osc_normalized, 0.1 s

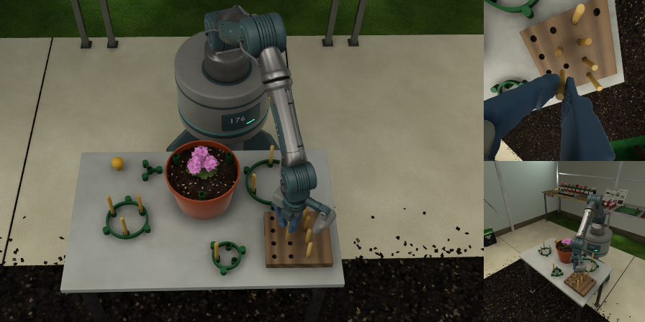R 668 -76 143, 1 0 -100, 87 50 1, 10. Base. Camera 1368 -579 1657, -52 25 -82, 41 91 2

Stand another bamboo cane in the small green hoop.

[-0.051, -0.123, 0.017, 0.000, 0.000, 0.000, 1.00, 0.000, 0.000, 0.000]
